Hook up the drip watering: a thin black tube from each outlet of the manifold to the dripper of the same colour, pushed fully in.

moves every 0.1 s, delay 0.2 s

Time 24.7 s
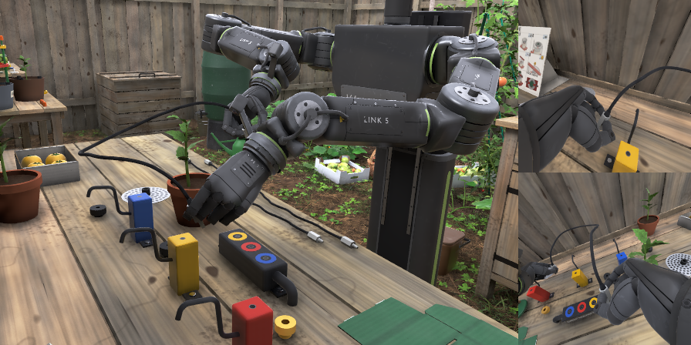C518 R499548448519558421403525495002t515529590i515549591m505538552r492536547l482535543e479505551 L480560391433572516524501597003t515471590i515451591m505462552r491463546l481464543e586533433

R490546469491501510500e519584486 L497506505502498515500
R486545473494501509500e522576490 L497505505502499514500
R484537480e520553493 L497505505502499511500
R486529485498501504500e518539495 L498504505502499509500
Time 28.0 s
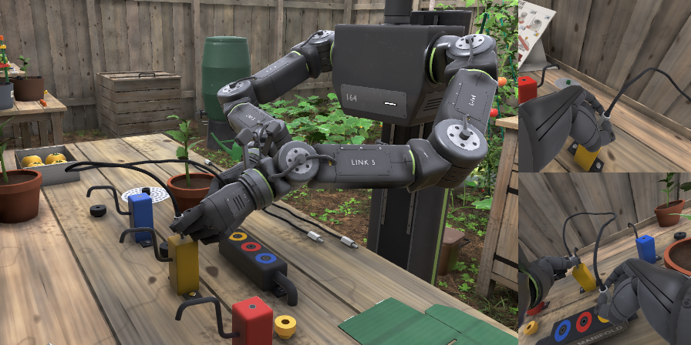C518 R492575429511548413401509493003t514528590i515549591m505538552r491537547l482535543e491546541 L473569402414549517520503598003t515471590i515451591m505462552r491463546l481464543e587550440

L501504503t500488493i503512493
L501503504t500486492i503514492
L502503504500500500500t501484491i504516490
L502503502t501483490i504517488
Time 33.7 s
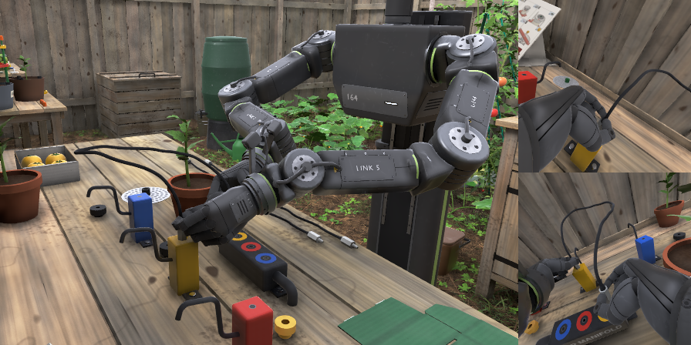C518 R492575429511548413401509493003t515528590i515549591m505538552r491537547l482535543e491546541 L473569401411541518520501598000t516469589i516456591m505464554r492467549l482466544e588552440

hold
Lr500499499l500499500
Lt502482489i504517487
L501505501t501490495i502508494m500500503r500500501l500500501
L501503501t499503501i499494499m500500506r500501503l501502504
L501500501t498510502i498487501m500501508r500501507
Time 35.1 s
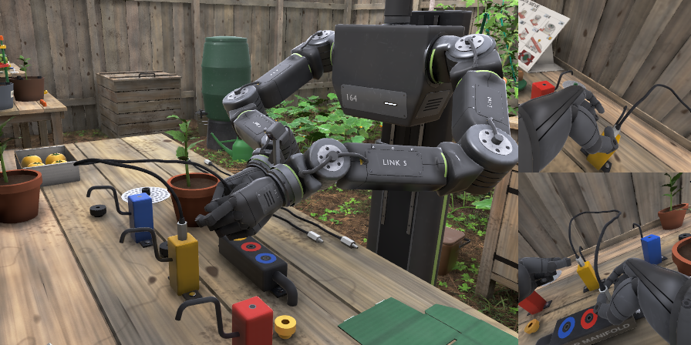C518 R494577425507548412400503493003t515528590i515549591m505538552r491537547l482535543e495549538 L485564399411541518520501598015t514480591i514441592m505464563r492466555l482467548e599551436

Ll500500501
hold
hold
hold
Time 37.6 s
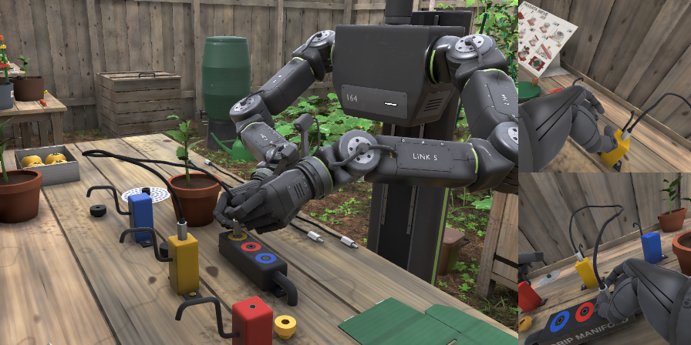C518 R494582425503547412400495494002t516529590i516549591m505538552r491537547l482535543e499556538 L493561397411541518520500598014t514479591i514442592m505464563r492466555l482467550e609550432

hold
R500501501t501515492i503484489
Rt500505498i501494497
Rt500499500i500501500
R499500501t500499500 L500499501
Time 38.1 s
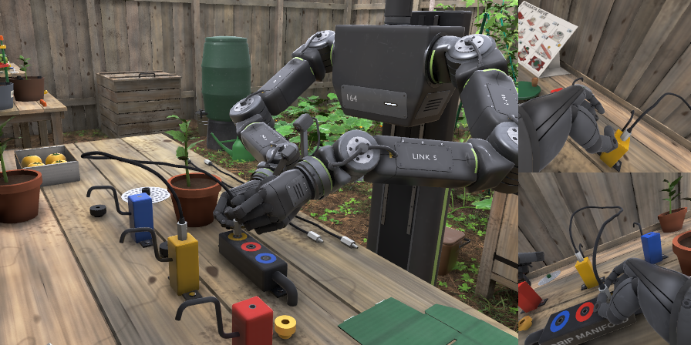C518 R494582425503547412400495494002t516529590i516549591m505538552r491537547l482535543e499556537 L493561397411541518520500598014t514479591i514442592m505464563r492466555l482467550e609550432

R499495502500500499500t500498500i500502500
R499490502500500498500t500498500i500502500
R499486503500500496500t499495501i499505500m500500502r500499501l500500501
R499485504500500496500t499495500m500499505r500500503
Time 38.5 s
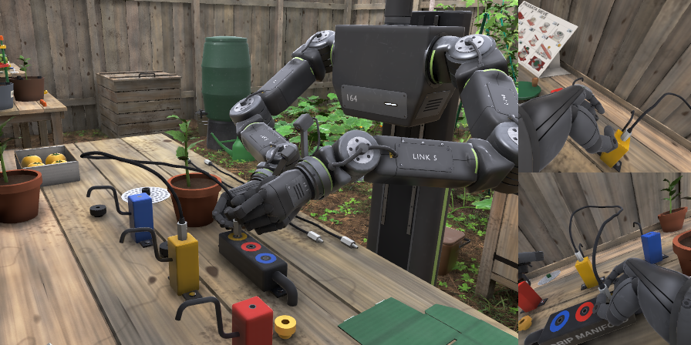C518 R494582425503547412400495494005t516527590i516551592m505538552r491537547l482535543e499556538 L493561397411541518520500598014t514479591i514442592m505464563r492466555l482467550e609550432

R499489504t499498500r500499504l500499503
Rm500500505r500497504l501498505
R500497501m500500505r500498504
Rr500499504l500500503
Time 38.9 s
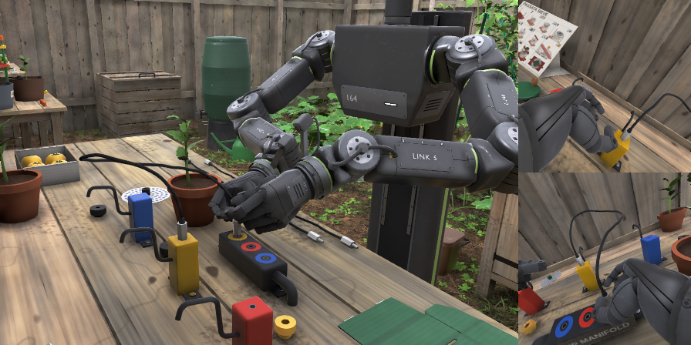C518 R494578426505547412400499494011t515522590i515556592m505537556r491536550l481535544e497554538 L493561397411541518520500598014t514479591i514442592m505464563r492466555l482467550e609550432

Rm500500503l500500501
Rl500500501
Rt500505500i500495500m500500501r500500501l501499502
R501501500500500499500
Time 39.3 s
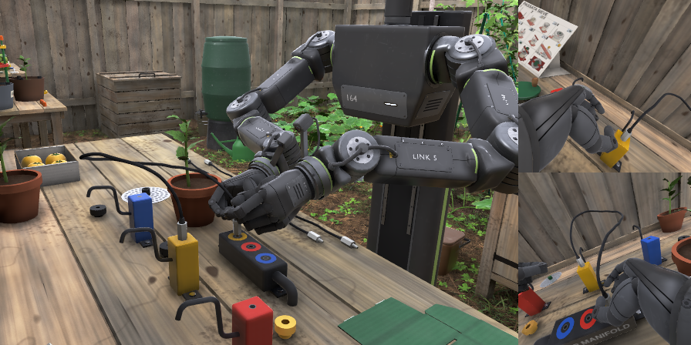C518 R494577426505547412400500494011t515523590i515556592m505537562r491534555l482533549e497554538 L493561397411541518520500598014t514479591i514442592m505464563r492466555l482467550e609550432

Ri501495500
Ri501495500
Ri501495500
Rt500501500i500495500
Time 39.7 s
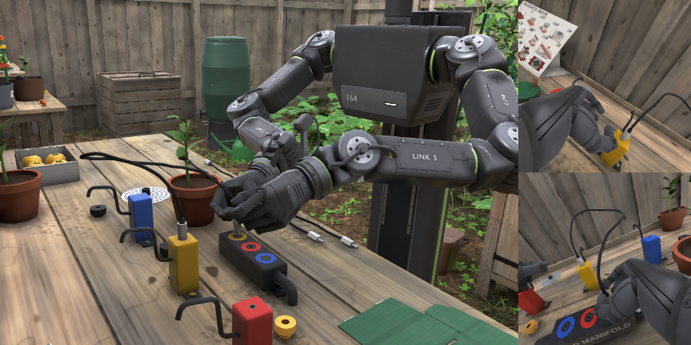C518 R494577425506547412400500494004t515528590i515551592m505537562r491534555l482532550e497554538 L493561397411541518520500598014t514479591i514442592m505464563r492466555l482467550e609550432

R500500501t500503500i500495499
R500501502t500503500i500499499
R501503501t500499500i500499500
R501506501t501507496i502492495m500500499r500500499l500501499
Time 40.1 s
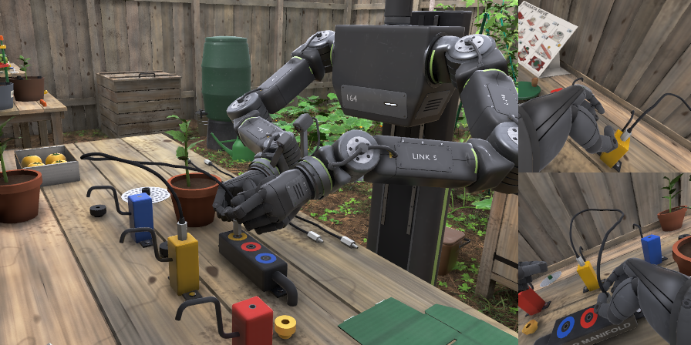C518 R494577425506547412400501494000t515529591i516546592m505537562r491534555l482532550e498554538 L493561397411541518520500598014t514479591i514442592m505464563r492466555l482467550e609550432

R501507501t501515491i503485490m500500497r500500497l500500498
R500508500t502520487i504481485e502500498
R500509501t502519489i503482487m500500497l501500498
R500510501i503483488m500500497r500500498l501501498
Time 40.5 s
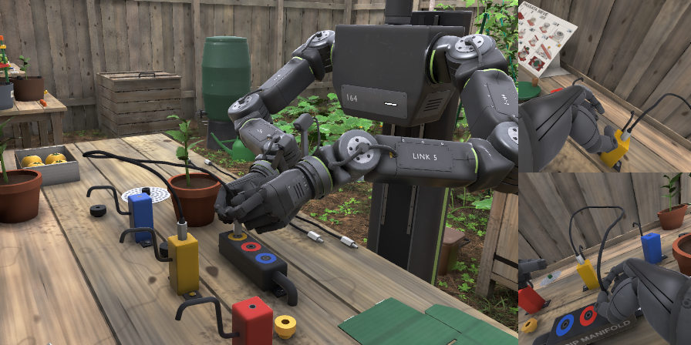C518 R494579425506547412400501494000t516530589i517544590m505537560r491534554l482533549e498555538 L493560397411541518520501598014t514479591i514442592m505464563r492466555l482467550e609550432

R500510502r500500498
R500511502m500500497r500500498l500500498
R499511502i503483489r500500498l500500498
R498511501
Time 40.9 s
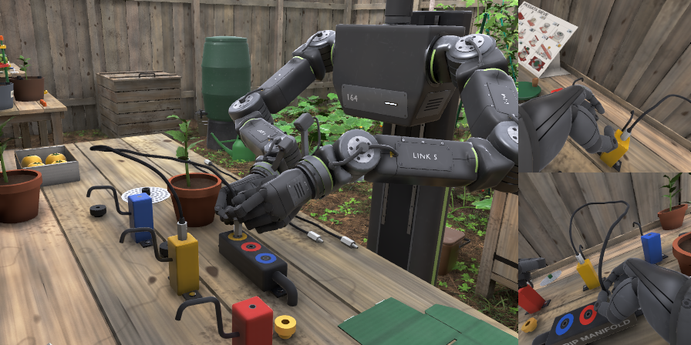C518 R495579425506547412400500494000t516531588i517544590m505537557r492534551l483533547e498554538 L493560398411541518520501598014t514479591i514442592m505464563r492466555l482467550e609549432

Rm500500498r500500498l500500498
R499509499
hold
R500507502m500501498r500501499l500501499
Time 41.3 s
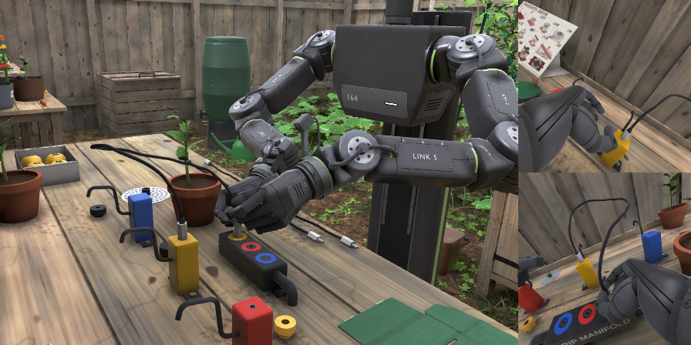C518 R494580425506547412400500494000t516531589i517544590m505537555r492534549l482533544e498555537 L493561397411541518520500598014t514479591i514442592m505464563r492466555l482467550e609550432

hold
hold
hold
R500505502t501518490r500501499l500501500
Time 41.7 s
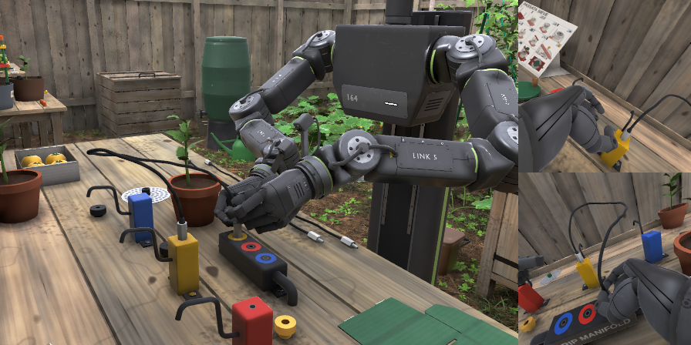C518 R494580425506547412400500494000t516531589i517544590m505538552r492534548l482534543e499555537 L493561397411541518520501598014t514479591i514442592m505464563r492466555l482467550e609550432

R500503502t500512494i501490493m500499502r500500501l500500501
R500500501t499500500i500503500m500498506r500498503l501499504
R500498502t498491502i498512502m500500507r500499505l500499503
R500495508t498489502i498514502m500501506l500499505
R499491516t497489502i497514501m500500505r500500503
R499483526t499495501i498505500l501499502e483497521
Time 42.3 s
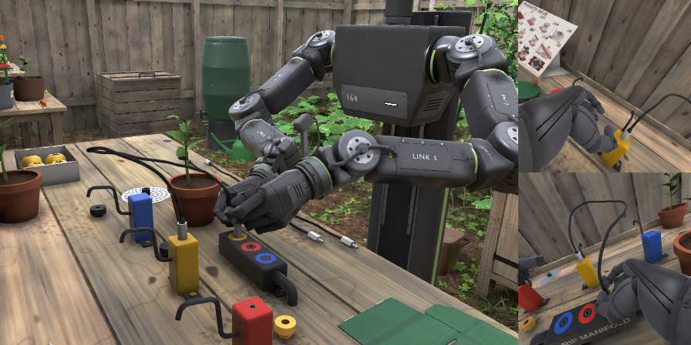C518 R495580425506548412400501494000t516529589i517548590m505536557r492533551l482534546e498555537 L493561397411541518520500598014t514479591i514442592m505464563r492466555l482467550e609550432

R501476534t500499500i499500500r500500502l501500501e479494526
R508472539e479494528
R517473541t500501500e483497527
R523479538r500500501e489500522
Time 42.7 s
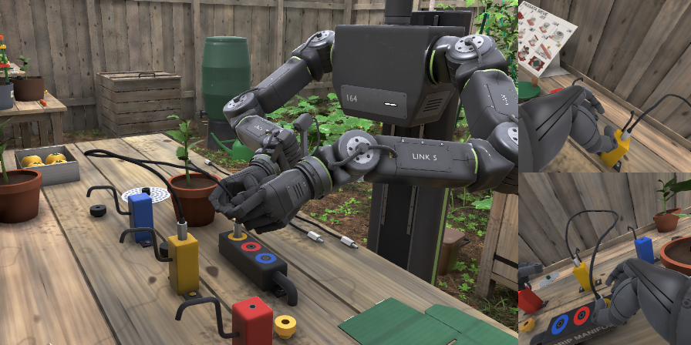C518 R494576432506547412400501494016t514520591i514559591m505536562r492533554l482533549e494554543 L493561397411541518520500598014t514479591i514442592m505464563r492466555l482467550e609550432

R524486532e496507518
R517492521e500508511
R509497511
hold
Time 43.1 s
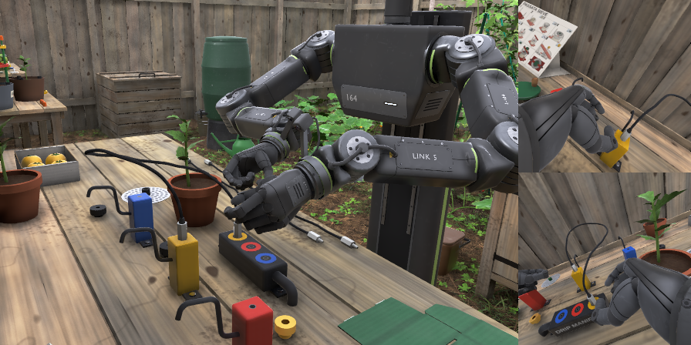C518 R500568444506547412400500494014t514520591i514558592m505536562r492533555l482533550e489554551 L493560397411541518520500598014t514479591i514442592m505464563r492466555l482467550e609549432

hold
R501499501
hold
B497500499
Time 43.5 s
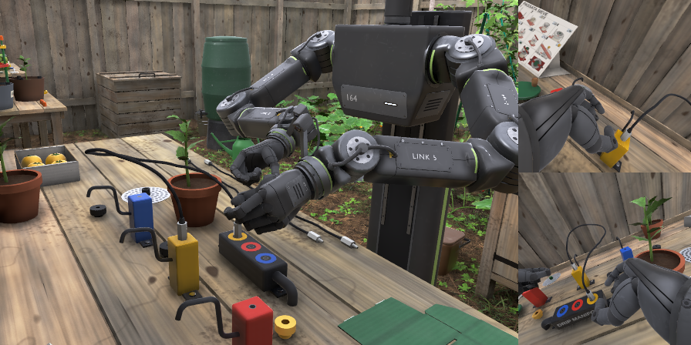C518 R502568447506547412400500494014t514520591i514558592m505536562r492533555l482533550e490556553 L493561397411541518520500598014t514479591i514442592m505464563r492466555l482467550e609549432

B489501497
B477502493
B465504490
B455505487
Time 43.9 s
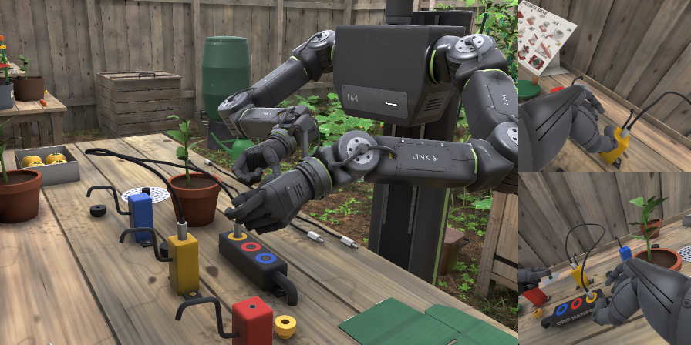C518 R504568448505547412400501495014t514520591i514558592m505536562r492533555l482533550e491556554 L493561399411542519521500598014t514479591i514442592m505464563r492466555l482467550e610549433

B446506484
B440506482
B436507481
B435507481
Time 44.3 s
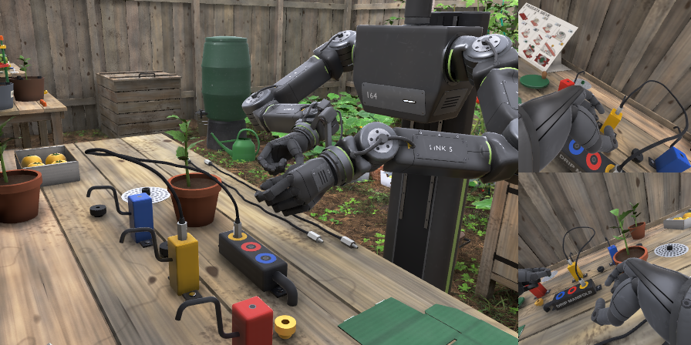C518 R517568465501547412400500499014t514520591i514558592m505536562r492533555l482533550e506556569 L505561416412541523525500597014t514479591i514442592m505464563r492466555l482467550e621549443

B436508481
B440507482
B446506483
B454505486
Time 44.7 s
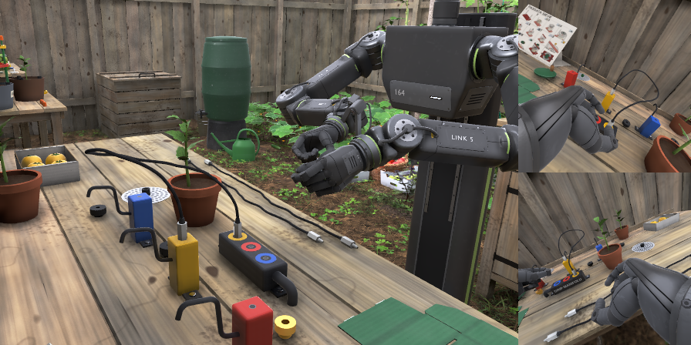C518 R536567485496547412400500504014t514520591i514558592m505536562r492533555l482533550e531556590 L520560438413541527530501595014t514479591i514442592m505464563r492466555l482467550e638549458

B463504489
B474503492
B486501496
hold
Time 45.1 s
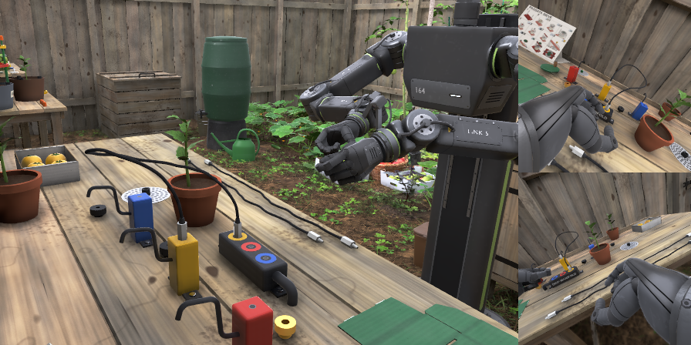C518 R548567499493547412400500508014t514520591i514558592m505536562r492533555l482533550e549556604 L532560451414541531534501594014t514479591i514442592m505464563r492466555l482467550e650549468

hold
hold
hold
hold
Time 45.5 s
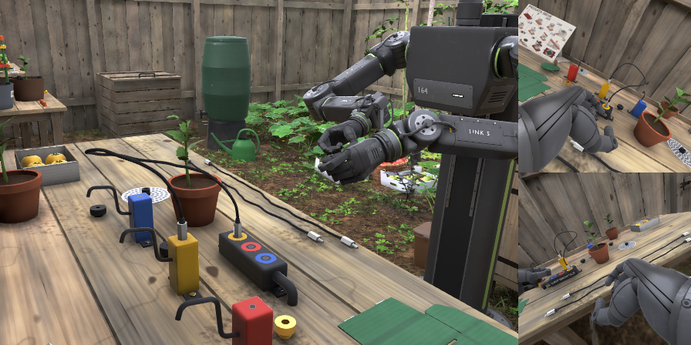C518 R549568499493547412400501509014t514520591i514558592m505536562r492533555l482533550e553556606 L532561452415542531535500594014t514479591i514442592m505464563r492466555l482467550e652549470

hold
hold
hold
hold
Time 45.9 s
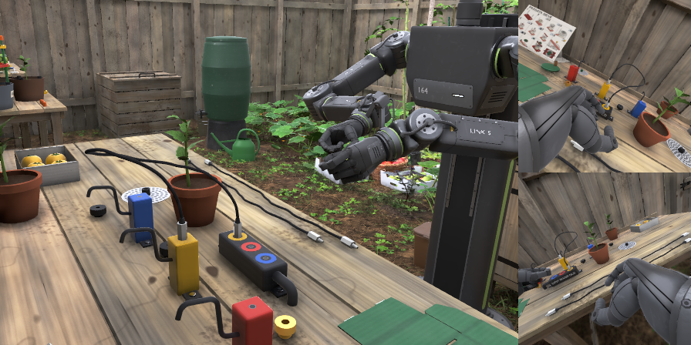C518 R550568500492547412400500509014t514520591i514558592m505536562r492533555l482533550e553556607 L533560453414541531535501594014t514479591i514442592m505464563r492466555l482467550e653549470

hold
R492500508503499501500 L502501500497501497500
R482501516507498502500 L504503498494502493500
R469503525512496503500 L505505496491504489500
R461504531516495504500e482476531 L506507495489505486500
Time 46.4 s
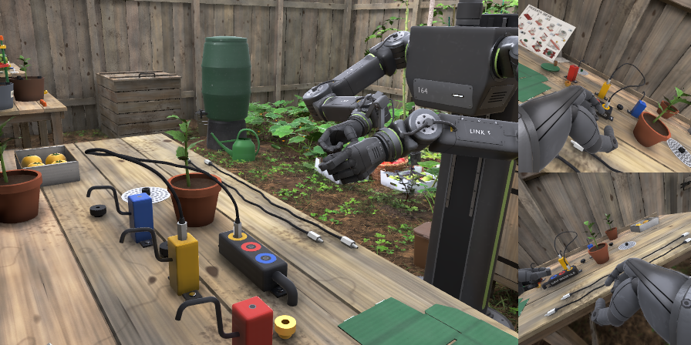C518 R549568500493548413400500509014t514520591i514558592m505536562r492533555l482533550e552556607 L533561453415542531535501594014t514479591i514442592m505464563r492466555l482467550e653549470

R456504535518494504500e481471533 L507507495488505485500
R454503536519494504500e483469532 L507507494487506484500
R454502537520494504500e486471530 L507507494486506483500
R455502536521494505500e489472526 L507506494486506483500
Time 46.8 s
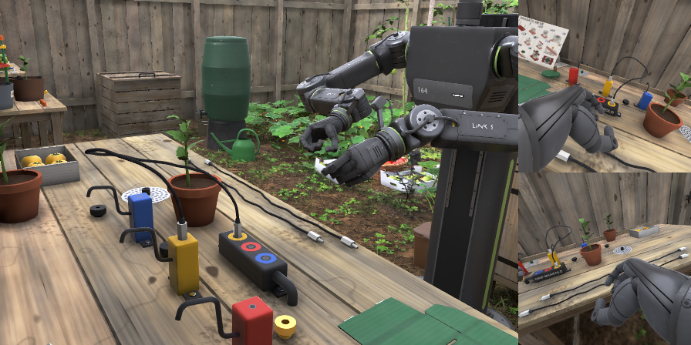C518 R537570509494561421400495503014t514520591i514558592m505536562r492533555l482533550e547549616 L534564451423557530540506592014t514479591i514442592m505464563r492466555l482467550e653544467

R457503535521494505500e491473522 L506506495486506483500
R458503534520494505500e493475518 L506506495486506483500
R459503533520494505500e494477515 L506506496486506483500
R459502532520494505500e495479511 L506506496486506484500
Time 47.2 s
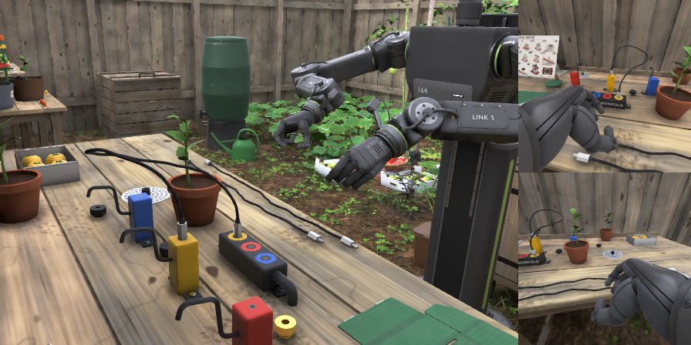C518 R522571521496578437401490494014t514520591i514558592m505536562r492533555l482533550e543540626 L537567448438575524548512587014t514479591i514442592m505464563r492466555l482467550e651538466

R460502531520494505500e496481507 L505505496487505484500
R461502530520495505500e497483504 L505506495487505483500
R463503529521494505500e497484501 L505506495486505483500
R463503529521494505500 L505506496486506483500
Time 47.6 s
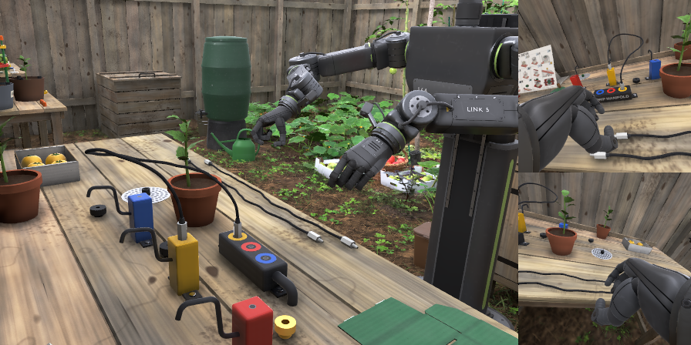C518 R508573532494590456402486484014t514520591i514558592m505536562r492533555l482533550e541532631 L539570446455588514556515581014t514479591i514442592m505464563r492466555l482467550e648534466

R464504528521494505500 L505506496486506483500
R465503527520494505500 L505506497486506483500
R467504526520494505500 L505507497486506484500
R468504525520494505500 L505507497486505484500
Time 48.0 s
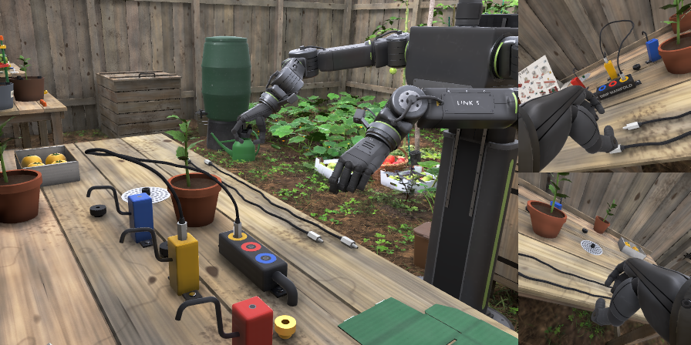C518 R494575542491597478405486474014t514520591i514558592m505536562r492533555l482533550e540527632 L541572444474597502564515575014t514479591i514442592m505464563r492466555l482467550e644531466

R470504524521494505500 L504507497487506484500
R471505523521494505500 L504507497487505483500
R472505521520494505500e498493482 L504507498486506483500
R474506520520494505500 L504508498486505483500
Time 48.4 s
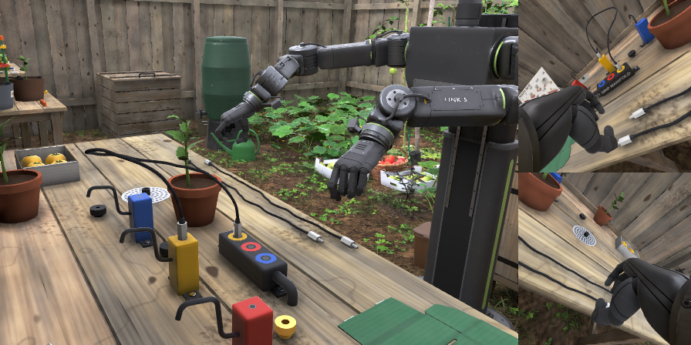C518 R483577551487599501408488464014t514520591i514558592m505536562r492533555l482533550e539525630 L543575442493599488572514568014t514479591i514442592m505464563r492466555l482467550e639530468

R476506518520494505500 L503508499486506484500
R479506517520494506500 L503509498486506484500
R482507514520494506500 L502509499487506484500
R486507511519495505500 L502509500487505484500
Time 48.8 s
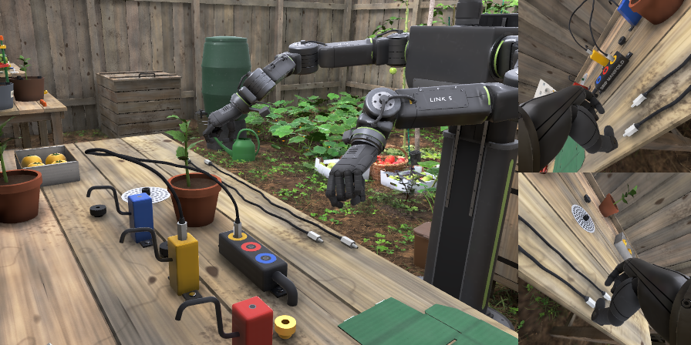C518 R473579559480595523411492455014t514520591i514558592m505536562r492533555l482533550e539523625 L545578441511595472578509562014t514479591i514442592m505464563r492466555l482467550e634528471

R491507507516495504500 L502508501489504486500e481499513
R495506504513496503500 L501506501491504489500
R499503503508498503500 L501503501
R501501501 L502501500497501497500
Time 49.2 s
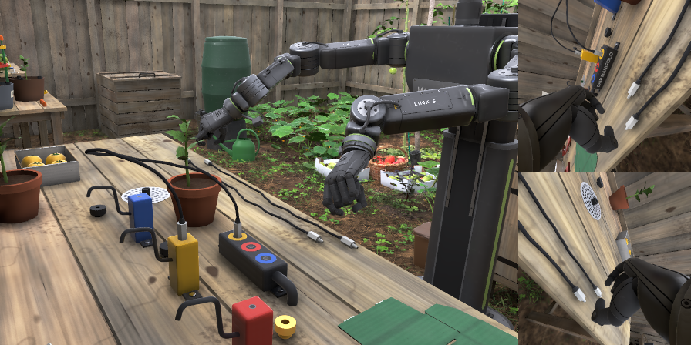C518 R467581563473587541415498448014t514520591i514558592m505536562r492533555l482533550e539524619 L545581440526587458583502556014t514479591i514442592m505464563r492466555l482467550e629529474

L502500501
hold
R501499501500500500500
hold
